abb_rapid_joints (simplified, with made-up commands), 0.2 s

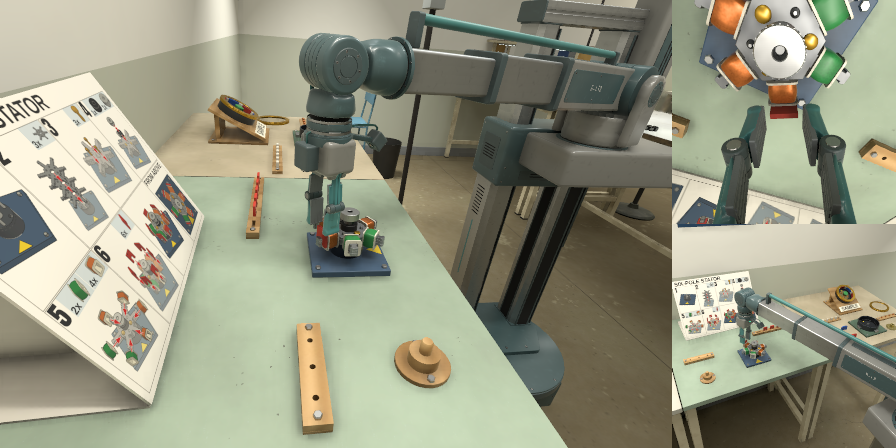R joints 66 93 167 168 0 -92 -6, 372 -727 937, 0 0 -100, 87 49 0, 31. Torso joints 636. Camera 885 -799 1204, -87 16 -47, 14 99 7
MoveAbsJ [66.2,92.7,167.5,167.8,0.1,-92.5,-5.7], v10, fine, tool0;
g_MoveTo 30.9;
Set_torso [636.4];

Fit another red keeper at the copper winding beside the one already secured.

MoveAbsJ [66.9,94.2,169.1,169.4,0.1,-94.0,-5.1], v100, fine, tool0;
